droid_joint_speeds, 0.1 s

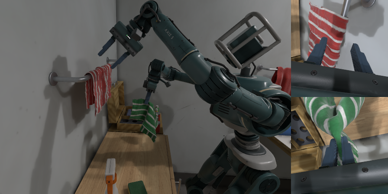R joints 96 32 -75 102 84 -102 71, 484 -114 278, 25 -1 -97, 6 100 0, 10. L joints 114 24 -65 62 67 -93 -58, 634 179 531, 70 -3 -71, 71 -3 70, 50. Torso joints 391. Base. Camera 513 781 585, -2 -95 -30, -100 1 3

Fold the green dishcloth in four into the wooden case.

[0.12, -0.14, -0.03, 0.15, 0.13, -0.03, 0.31, 0.95, 0.03, -0.03, 0.00, -0.07, 0.00, -0.01, -0.03, 0.55, -0.015, 0.000, 0.000, 0.00]
